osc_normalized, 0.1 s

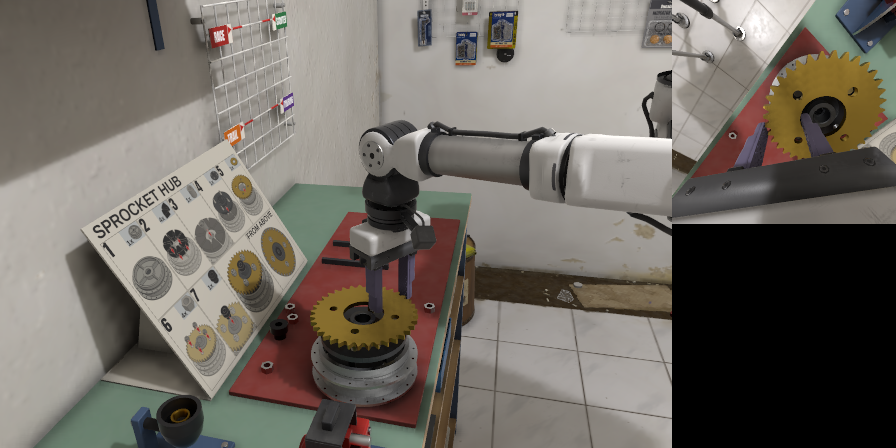R 554 322 121, 1 1 -100, 28 96 1, 47. Base. Camera 193 902 558, 56 -71 -42, -80 -60 -5

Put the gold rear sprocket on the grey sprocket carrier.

[0.001, 0.002, -0.004, 0.000, 0.000, 0.000, 0.33, 0.000, 0.000, 0.000]
